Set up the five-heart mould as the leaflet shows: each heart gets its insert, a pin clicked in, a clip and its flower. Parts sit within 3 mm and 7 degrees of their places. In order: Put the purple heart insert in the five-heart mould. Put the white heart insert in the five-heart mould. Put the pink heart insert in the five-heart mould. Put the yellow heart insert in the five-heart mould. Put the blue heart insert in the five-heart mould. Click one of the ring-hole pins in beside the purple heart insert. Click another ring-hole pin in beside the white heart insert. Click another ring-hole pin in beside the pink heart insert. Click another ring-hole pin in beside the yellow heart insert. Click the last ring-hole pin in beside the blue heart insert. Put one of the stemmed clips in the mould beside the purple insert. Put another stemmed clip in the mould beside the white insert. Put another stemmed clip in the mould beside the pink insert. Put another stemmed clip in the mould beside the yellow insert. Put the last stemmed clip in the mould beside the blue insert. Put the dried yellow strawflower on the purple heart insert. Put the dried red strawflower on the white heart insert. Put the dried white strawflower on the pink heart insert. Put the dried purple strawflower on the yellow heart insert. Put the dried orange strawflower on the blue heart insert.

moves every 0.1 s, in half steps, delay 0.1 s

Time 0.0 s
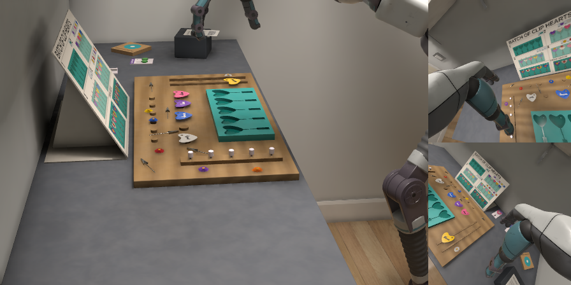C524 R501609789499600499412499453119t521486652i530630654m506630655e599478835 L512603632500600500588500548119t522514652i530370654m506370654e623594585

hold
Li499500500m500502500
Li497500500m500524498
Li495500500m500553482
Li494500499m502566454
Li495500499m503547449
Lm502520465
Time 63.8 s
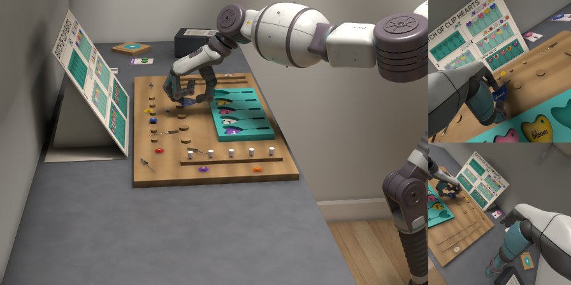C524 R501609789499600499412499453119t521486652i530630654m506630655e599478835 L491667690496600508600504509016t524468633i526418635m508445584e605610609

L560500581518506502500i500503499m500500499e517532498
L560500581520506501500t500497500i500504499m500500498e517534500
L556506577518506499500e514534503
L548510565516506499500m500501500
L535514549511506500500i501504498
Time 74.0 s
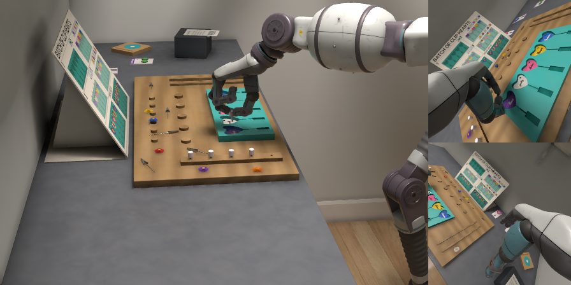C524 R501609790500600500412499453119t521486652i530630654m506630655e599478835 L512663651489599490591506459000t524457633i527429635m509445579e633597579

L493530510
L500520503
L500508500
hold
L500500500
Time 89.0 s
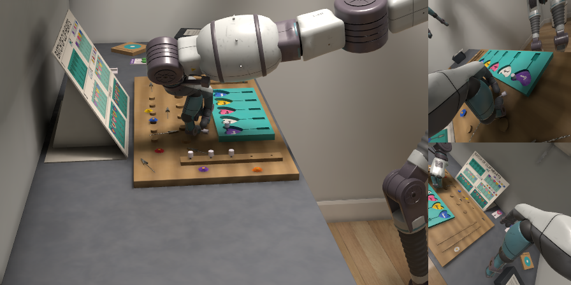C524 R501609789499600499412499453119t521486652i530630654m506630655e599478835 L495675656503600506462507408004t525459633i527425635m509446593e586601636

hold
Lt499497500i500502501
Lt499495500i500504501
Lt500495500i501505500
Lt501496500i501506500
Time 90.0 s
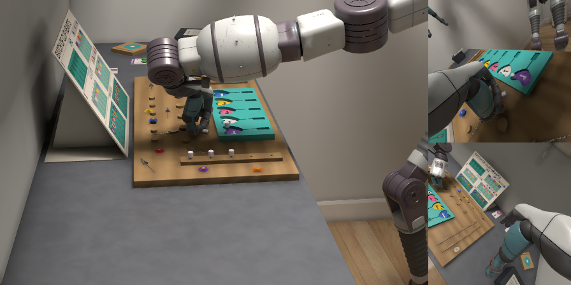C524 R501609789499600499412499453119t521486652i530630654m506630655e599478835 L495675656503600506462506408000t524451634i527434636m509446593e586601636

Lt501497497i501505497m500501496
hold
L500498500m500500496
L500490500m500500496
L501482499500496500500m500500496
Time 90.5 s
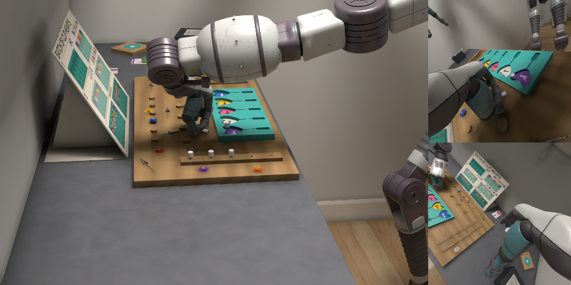C524 R501609789499600499412499453119t521486652i530630654m506630655e599478835 L495674656503600506462506408000t524452633i528435635m509446588e586601635

L506476495500488500500m500500496
L515472486500474500500e544502409
L522472477501458501500m500500496e569506377
L529476470503444500500e589514367
L536488468503434500500m500500496e603522370
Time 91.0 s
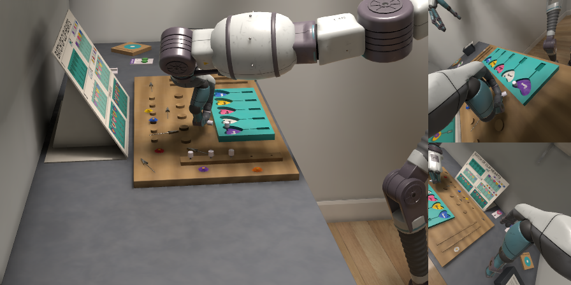C524 R501609789500600499412499453119t521486652i530630654m506630655e599478835 L499668651501600505491505400000t524452633i528435635m509446582e600602610

L538496467504428502500e614520379
L538498464504424502500m500499498e615510391
L538500464504424502500e610500404
L538500467503426503500
L538500467503428503500
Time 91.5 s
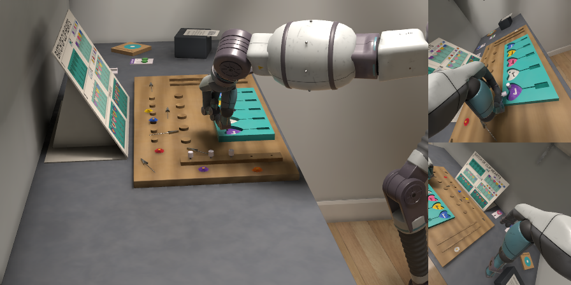C524 R501609789500600499412499453119t521486652i530630654m506630655e599478835 L509667642497600504557505418000t524452633i528435635m509445579e629602583

L533498471503434503500
L530500474501440501500
L530500474501440501500e563520473
L529500473500440503500e567566489
L531502471499436501500e559578499
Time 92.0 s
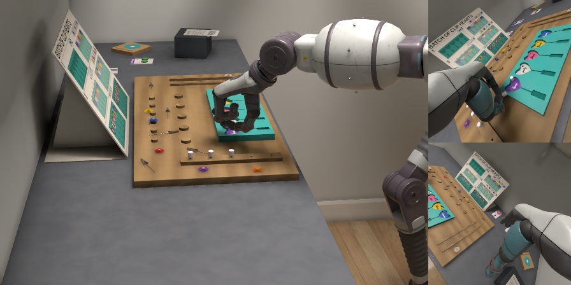C524 R501609790500600499412499453119t521486652i530630654m506630655e599478835 L517667634494600503593507464000t524452633i528435635m509445579e647605574

L532500467499430501500e547556500
L532502467499432501500
L526504472497440500500
L522512479497452500500
L515520486497468500500
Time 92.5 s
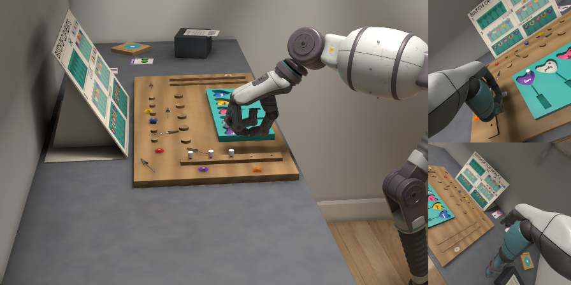C524 R501609789499600499412499453119t521486652i530630654m506630655e599478835 L525667627493600500598507517000t524452633i528435635m509445579e655615574

L507520493497484500500
L503514497497494500500
L501512499
L500512500499500499500
L499514501
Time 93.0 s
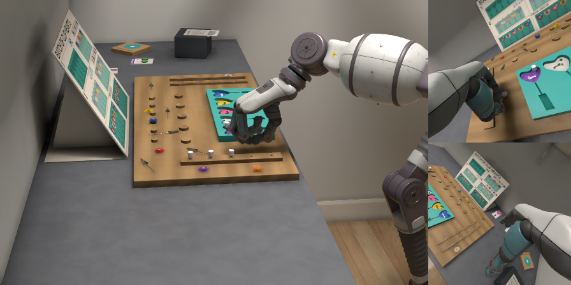C524 R501609789499600499412499453119t521486652i530630654m506630655e599478835 L526672625493600498596507528000t524452633i528435635m509445579e657619576

L499514501
L500514500
L501510499
L500506500
L500502500
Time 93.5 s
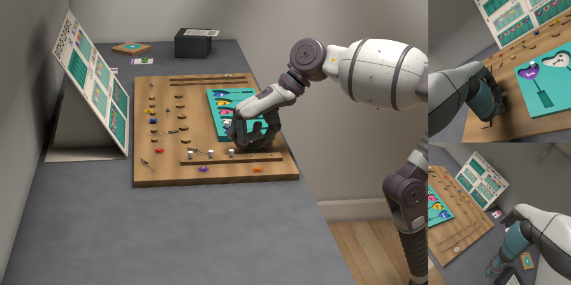C524 R501609789499600499412499453119t521486652i530630654m506630655e599478835 L526675625493600498596507528000t524452633i528435635m509445579e657621577

hold
hold
Lt500497499i501503498m500499500
Lt500499499i500501499
Lt500501500i500499500m500501500
Lm500501500
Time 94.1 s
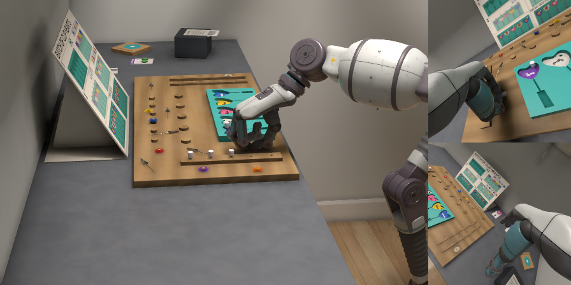C524 R501609789499600499412499453119t521486652i530630654m506630655e599478835 L526675626493600498596507528000t524452633i528434635m509444579e657621577

Lt500501500i500499500
Lt500503500i499495500m500500504
Lt500507500i499492500m500500507
Lt500510500i499490500m500499509
Lt500511502i499490500m500500508
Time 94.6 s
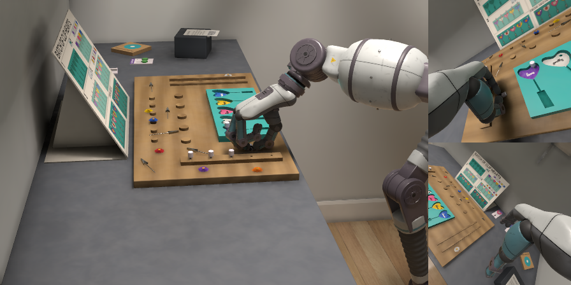C524 R501609789499600499412499453119t521486652i530630654m506630655e599478835 L526675626493600498596507528000t524457633i527427635m509446584e657621577

Lt500506501m500500506
Lt500502500m500500504
hold
hold
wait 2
L500492500e497490497
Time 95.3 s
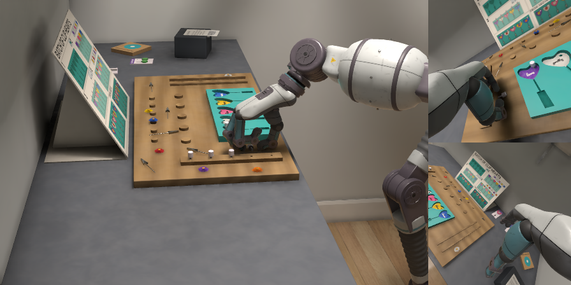C524 R501609789499600499412499453119t521486652i530630654m506630655e599478835 L526675626493600498596507528012t524465633i526419635m509445592e657621577

L500482500e496486496
L500474500e496486496
L501476501
L500476500
L500482500
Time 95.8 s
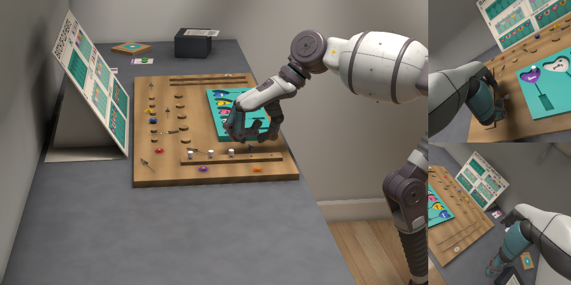C524 R501609789499600499412499453119t521486652i530630654m506630655e599478835 L526669626493600498596507528012t524465633i526419635m509445592e656617575

L499488499
hold
hold
hold
L501500501501510501500
L500500503504522502500
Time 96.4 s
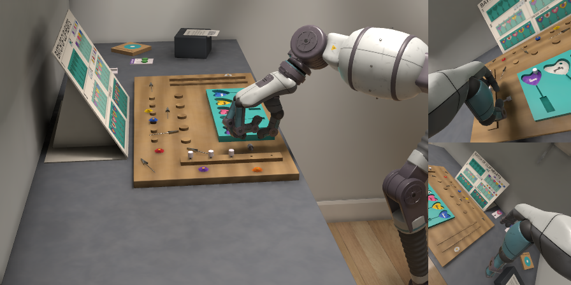C524 R501609789499600499412499453119t521486652i530630654m506630655e599478835 L526668626493600498596507527012t524465633i526419635m509445592e656617575

L500500503507538502500
L500500503510554502500
L500500500511558500500e515462481
L499500501513558499500
L497500503513556499500
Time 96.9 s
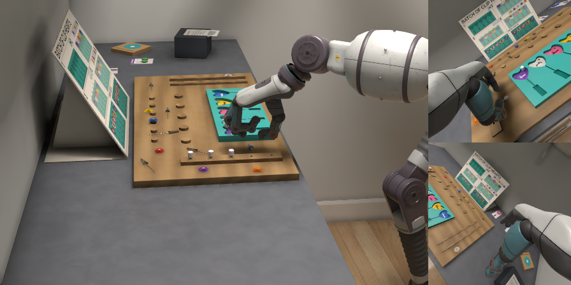C524 R501609789499600499412499453119t521486652i530630654m506630655e599478835 L526668627493600506599507490012t524465633i526419635m509445592e660611571

L497500503513556499500
L496498501513556499500
L494500503513562496500
L494502505513568493500
L494500508513574490500
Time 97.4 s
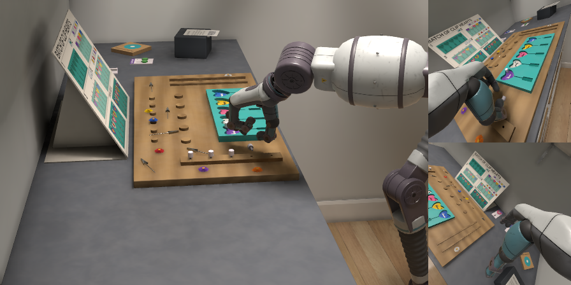C524 R501609789499600500412499453119t521486652i530630654m506630655e599478835 L526668628503598518576510436012t524465633i526419635m509445592e649611575

L493500510510576488500
L491500511509578486500e376490570
L493500513506578486500e368478581
L494498514503578486500e367472595
L494498514500578483500e368466611
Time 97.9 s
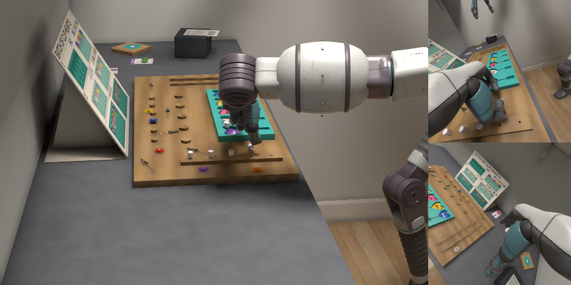C524 R501609789499600500412499453119t521486652i530630654m506630655e599478835 L525668631525595517517513402012t524465633i526419635m509445592e618609595

L494500514499568484500e388468606
L497500511497550489500e421476583
L498498507495538491500
L500498506496534493500
L500502508496532493500e453466555
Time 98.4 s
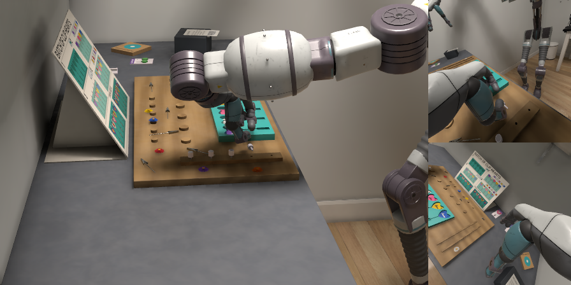C524 R501609790500600500412499453119t521486652i530630654m506630655e599478835 L525668633538592502471514405012t524465633i526419635m509445592e600604612

L500502508496532493500e452446551
L497498506496530493500e453440555
L500500506497530494500e457448557
L498498504496530496500e462452558
L498498504496530496500e466460563
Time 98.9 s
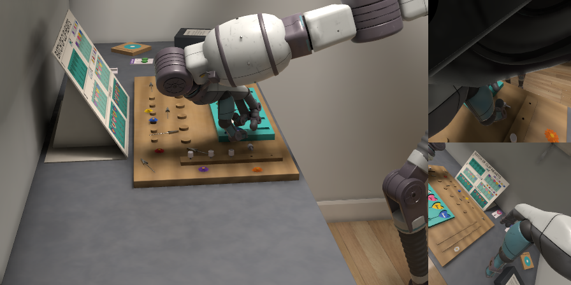C524 R501609790500600500412499453119t521486652i530630654m506630655e599478835 L525668634542590487443515419012t524465633i526419635m509445592e586590630

L500502506496532496500e467466567
L501500507495538494500e471466569
L501500507493542493500e478474562
L503502509493546493500
L503504509492548494500e491480525
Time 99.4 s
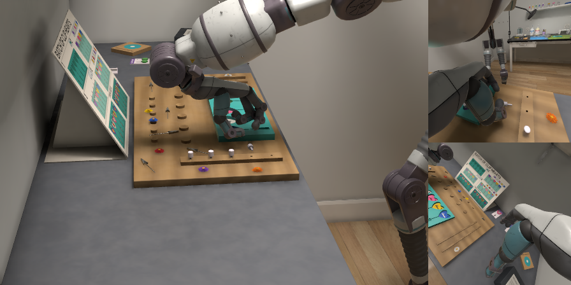C524 R501609790500600500412499453119t521486652i530630654m506630655e599478835 L525668635538587469420515442012t524465633i526419635m509445592e579582645

L503506509493548496500e495480510
L503508509494538497500e498486504
L501506507494524497500e500496503
L500502503496512498500
hold
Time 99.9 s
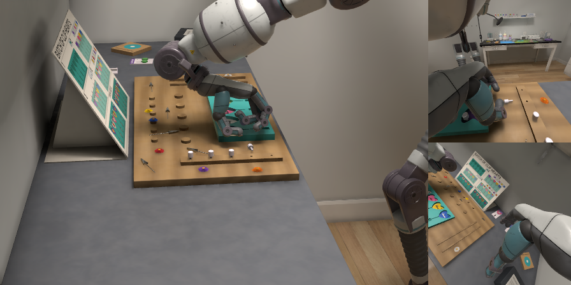C524 R501609789499600499412499453119t521486652i530630654m506630655e599478835 L525669636529584454406516470012t524465633i526419635m509445592e579579647

hold
hold
L505510487501504501500e503506483
L508520476501510501500e508510471
L508526473500510500500e511518473
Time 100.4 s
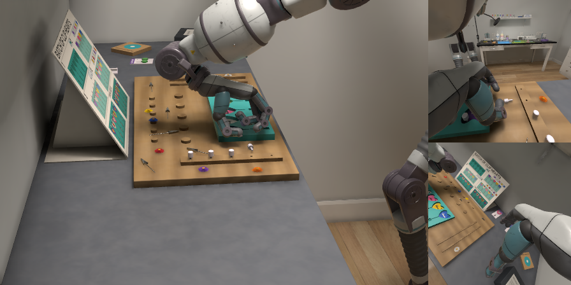C524 R501609790499600499412499453119t521486652i530630654m506630655e599478835 L525670634527584453405516474012t524465633i526419635m509445592e580580643

L506526480500508500500e509524478
L503520489e508522485
L500514497e506518495
Le501510499
hold
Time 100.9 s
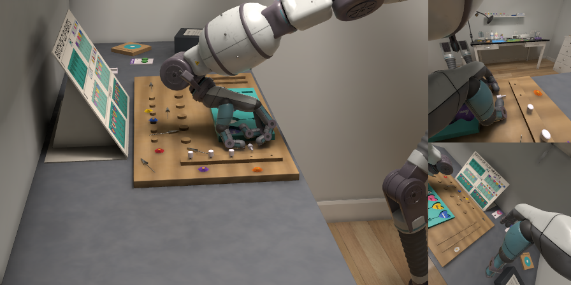C524 R501609789499600499412499453119t521486652i530630654m506630655e599478835 L526675631524584451404515479011t525464633i526419635m509445592e581584640

hold
Lt498501501
Lt498499501i500502500
Lt499496501i501505500
hold
Li500505500
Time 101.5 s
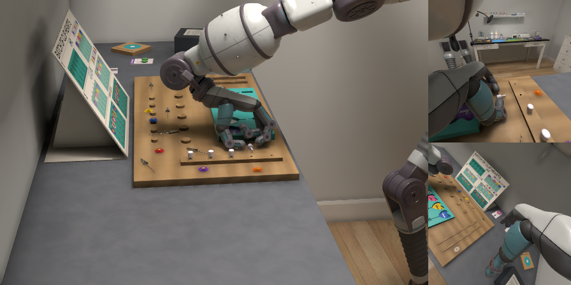C524 R501609789499600499412499453119t521486652i530630654m506630655e599478835 L526675631524584451403515479010t525463633i526421635m509445592e581584640

L501502501i500505500
Lt498497500i500505500
Lt499497500i501505500
Lt499496500i501505500
Lt499496500i501505500
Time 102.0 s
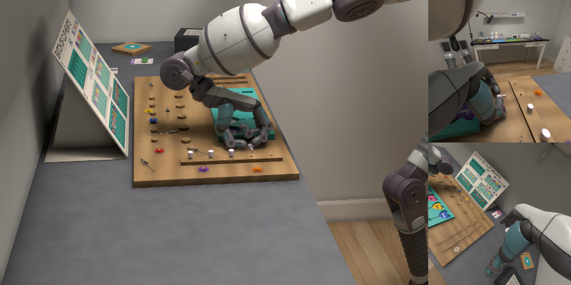C524 R501609789499600499412499453119t521486652i530630654m506630655e599478835 L526675631524584451403515479001t525459634i527430636m509445592e581585640

Lt499495500i500504500
Lt499499499i500501499
Lt499497498i500503498m500501498
Lt500496497i501504496m500501496
Li501504497
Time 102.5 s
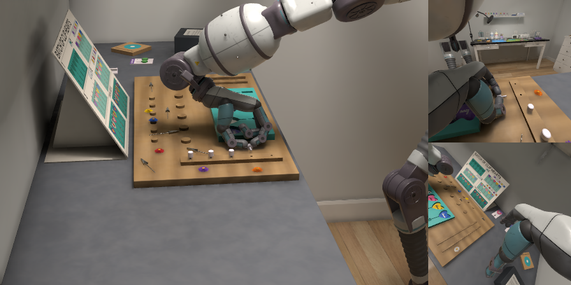C524 R501609789499600499412499453119t521486652i530630654m506630655e599478835 L526675631524584451404515479000t525458633i527432636m509446591e581585640

Lt500495498i501505497m500500496
Lm500500496
Lm500500496
L501500499m500500496
L502490496507494502500
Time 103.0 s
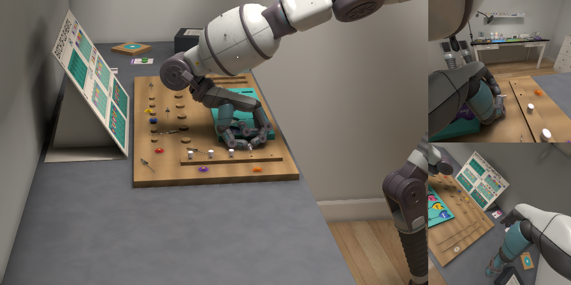C524 R501609789499600499412499453119t521486652i530630654m506630655e599478835 L526675631524584451404516479000t525458633i527432635m509446585e581585640

L503480492514486503500t500496499i501505498m500500496e517494459
L505468485525476509500m500499497e528490427
L509464480535466514500t500497499i501504498m500499499e539478408
L512460472540458520500t500496498m500499501
L515464472545454524500i501505498
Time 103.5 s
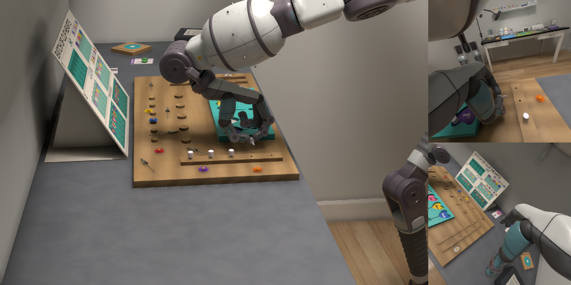C524 R501609789499600499412499453119t521486652i530630654m506630655e599478835 L528668629524594475408514462000t525458634i528432636m509445581e590580620

L518478472547452530500t500495498m500500499
L516490474546450534500i501505497
L519498474541450535500m500500498
L521500475539452538500
L520502478537452542500e643528389
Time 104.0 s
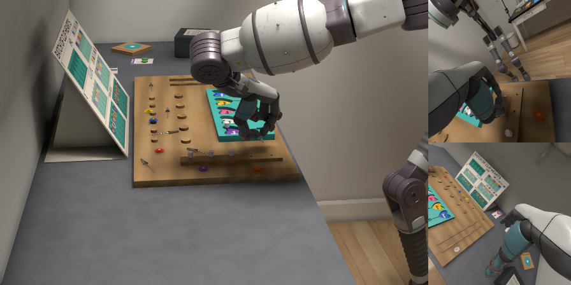C524 R501609789499600499412499453119t521486652i530630654m506630655e599478835 L531665624500599514427510433000t525458634i528432636m509445580e611580592

L522502479534452545500e654534401
L525502482531452548500e661540414
L523504484527452549500e660544431
L520506486520458544500e640544453
L516510491514466539500e615542471
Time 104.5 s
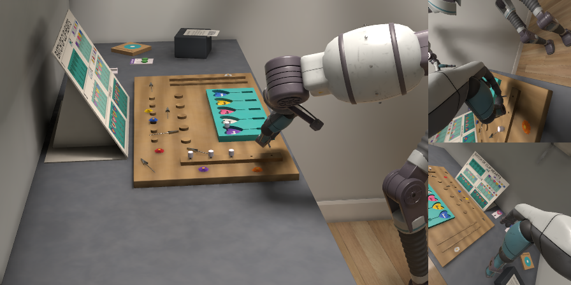C524 R501609789499600499412499453119t521486652i530630654m506630655e599478835 L534665619447580528462507408000t525458634i528432636m509445579e658591566

L511514495511476529500e582538485
L507516496505484517500e551538496
L501512499503492509500t500496498e528530501
L501510501t500495498e511524503
L500504500t500497499i500504498m500500501e504512502
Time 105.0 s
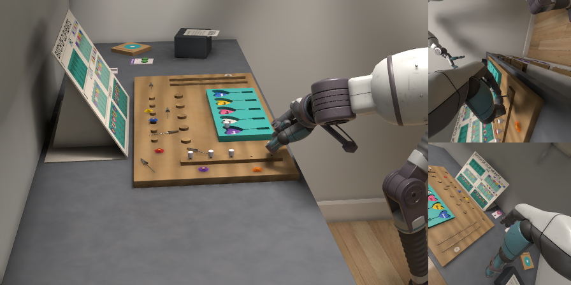C524 R501609789499600499412499453119t521486652i530630654m506630655e599478835 L536668618429567522477507403000t525458634i528432636m509445579e670599565

L500502500501500501500i500503498m500500503e503502500
Lm500501504
L500500500m500501504
hold
hold
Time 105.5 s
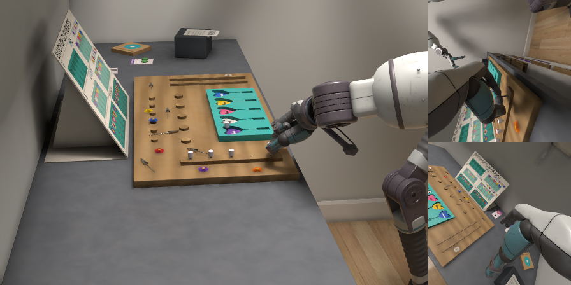C524 R501609789499600499412499453119t521486652i530630654m506630655e599478835 L536668618429567522477507403000t525458634i527432636m509446583e671599565

L503502497
L504502496
L503504497
L500504500
L499506501
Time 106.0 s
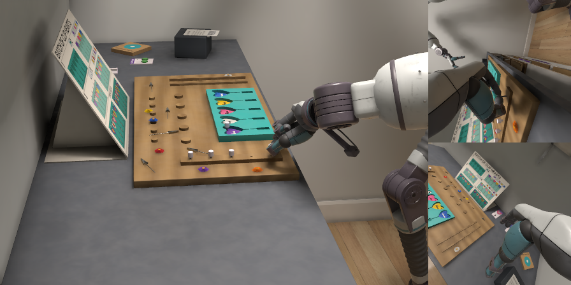C524 R501609789499600499412499453119t521486652i530630654m506630655e599478835 L536668617429567522477507403000t525458634i527432636m509446584e671600565

hold
L499504501
hold
Lt501496499i501504498
Lm500499499
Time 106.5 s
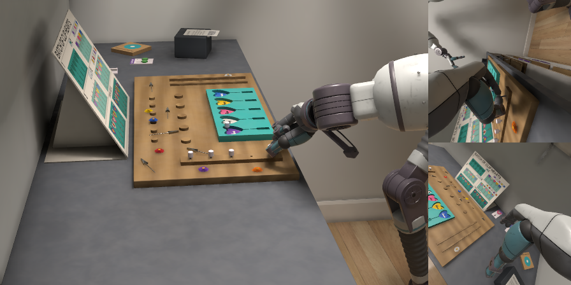C524 R501609789499600499412499453119t521486652i530630654m506630655e599478835 L536669617429567522477507403000t524458634i527432636m509446584e671600565

Lt501495498i501505498m500499497
L501498499
L501492499m500500497
Lt501496498
L500496500t501497499i500503498
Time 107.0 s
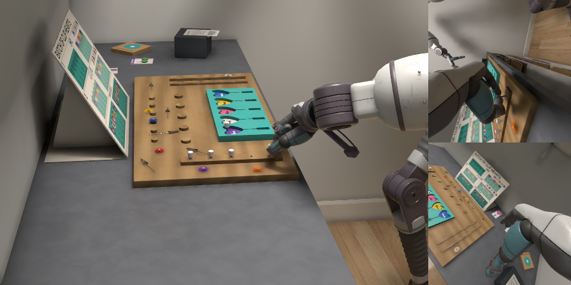C524 R501609789499600499412499453119t521486652i530630654m506630655e599478835 L536668617429567522477507403000t524458634i528432636m509445581e671600565

Lm500500502
Lm500500503
Lm500500504
L499502499
L499504499
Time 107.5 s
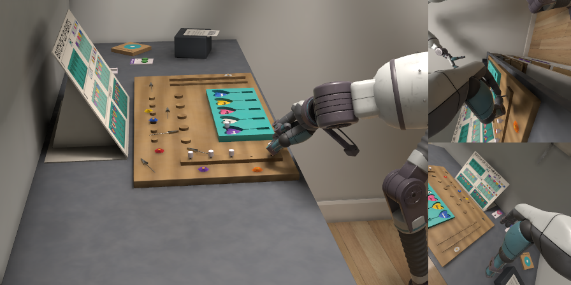C524 R501609789499600499412499453119t521486652i530630654m506630655e599478835 L536668617429567522477507403000t524458634i527432636m509445583e671599565

L500504500
L499504501
L499506501
L499506501
L499504501497500500500
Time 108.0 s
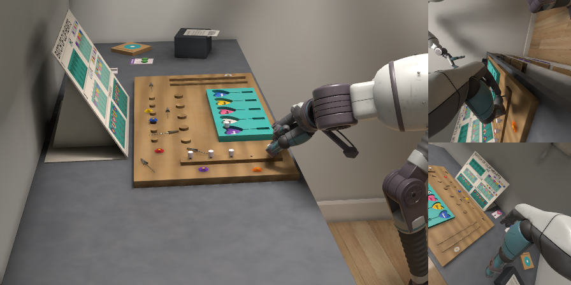C524 R501609789499600499412499453119t521486652i530630654m506630655e599478835 L536669617429567522477507403000t524458634i527432636m509445584e671600565

hold
L500502500500500500500
hold
L501500499
L501496499
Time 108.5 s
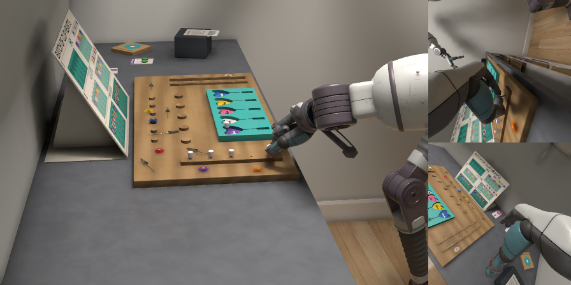C524 R501609789499600499412499453119t521486652i530630654m506630655e599478835 L536669617429567522477506403000t524458634i527432636m509445584e671600565

L501490499t501496498i501504498m500500499
Lt501497499i501503499
Lm500501500
Li500503498
Lm500500501
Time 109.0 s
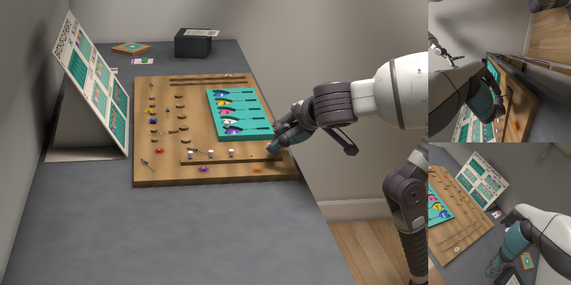C524 R501609789499600499412499453119t521486652i530630654m506630655e599478835 L536668617429567521477506403000t525458634i528432636m509445584e671600565

hold
L500502500
L500504500
L499504501
L497504503
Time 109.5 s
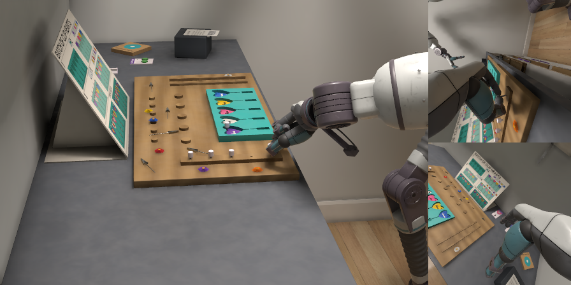C524 R501609789499600499412499453119t521486652i530630654m506630655e599478835 L536668617429567522477506403000t525458634i527432636m509445585e671600565

L497506503
L499506501
hold
L500502500
hold
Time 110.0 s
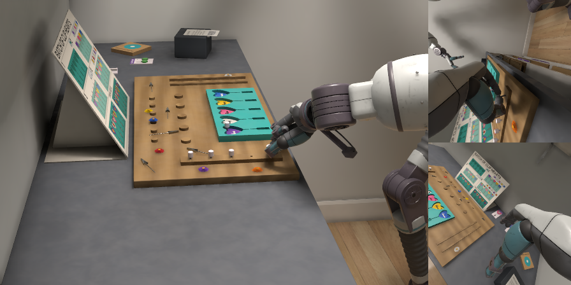C524 R501609789499600499412499453119t521486652i530630654m506630655e599478835 L535669618429567522477506403000t525458634i527432636m509445585e670601565

hold
L503504500
L506504497
L507506496t501496498i501504498m500500499
L507506499m500500498
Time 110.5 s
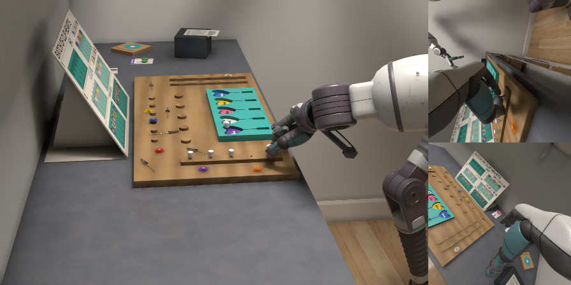C524 R501609789499600499412499453119t521486652i530630654m506630655e599478835 L536670617429567521477506403000t525458634i527432636m509445585e671601565

L507506499i501505497m500500497
L506504497i501504498
L504504499t500499500i500501500m500500501
Lt500501500i500499500m500500502
hold
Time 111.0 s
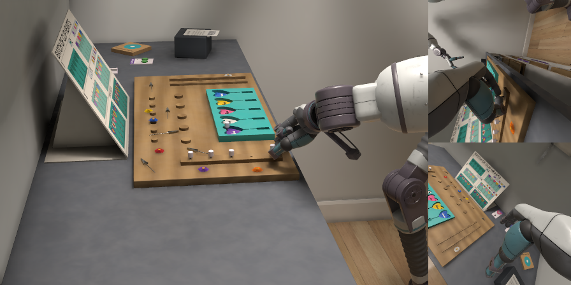C524 R501609789499600499412499453119t521486652i530630654m506630655e599478835 L537670617429567522477506403000t525457633i527432636m509445583e672601565

Lt500502500i500498500m500500502
Lt500505500i499493500m500500505
Lt500507500i499490499m500500506
Lt500507500i499490499m500500506
Lt499504500
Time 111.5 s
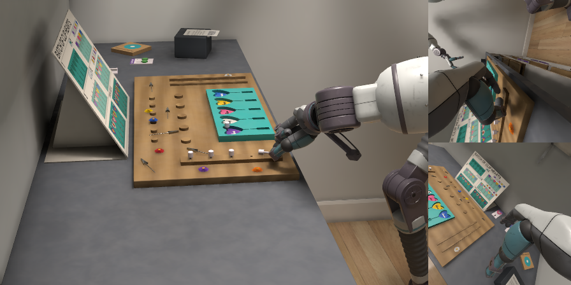C524 R501609789499600499412499453119t521486652i530630654m506630655e599478835 L537670617429567522477506403009t525463633i527423635m509445589e672601565

Lt499500500m499500503
hold
Lt500499500
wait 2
L499494499499498493500i500501500e490482498
L497486500498496483500t501497499i500503499m500500498
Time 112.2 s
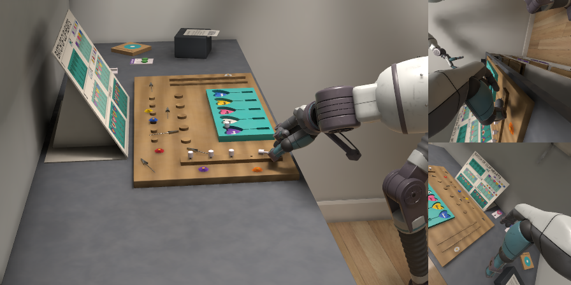C524 R501609789499600499412499453119t521486652i530630654m506630655e599478835 L537671617429567521477506403012t524465633i526419635m508446593e672601565

L494478503494494470500t500500499i499500500m501500500
L493478504491494456500t500497499i500502499m500500499
L489472503490492446500t500500501i500500501m500500501e418428509
L489476503489490442500t500500501i500501500e405430519
L489484500490492446500t500498499i500503499m500500498e416448524
